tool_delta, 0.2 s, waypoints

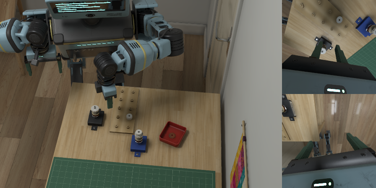R -377 1384 1315, 0 100 0, -99 0 -13, 110. L -119 1436 1202, 0 100 1, 30 1 -95, 42. Base. Camera 1560, 1 76 65, 100 -1 0

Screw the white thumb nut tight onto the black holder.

R500500500 L517505500500500454500 B500500500
